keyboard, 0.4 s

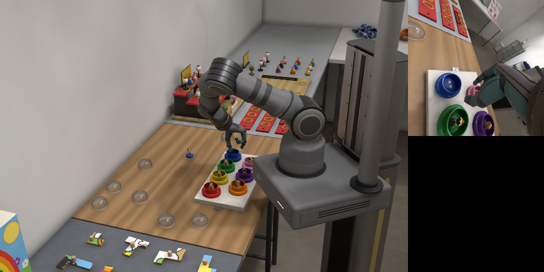R 89 851 1526, 1 100 0, 93 0 37, 19, tips 12 18 104, 13 61 105, 5 37 62. Base. Camera 936, -2 46 89, 100 3 0

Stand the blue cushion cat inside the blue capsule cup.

> a38 w20 q15 x1
